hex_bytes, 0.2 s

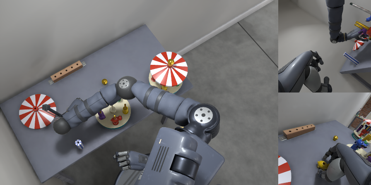R -249 1386 439, -18 96 22, 59 -7 80, 22, tips 15 21 124, 15 72 125, 7 43 74, -10 40 66, -21 40 59. L -36 1286 171, -79 60 -15, 62 75 -24, 25, tips 16 -19 107, 17 -75 107, 6 -43 74, -10 -40 66, -21 -39 59. Base. Camera 2216, 4 94 35, 100 -4 0

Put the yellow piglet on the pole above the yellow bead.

7F47FE7FB800800800C60800800800800800800800800800800800800800800800800800800800800800BD3800800800800800800800800800800800800800800800800800800
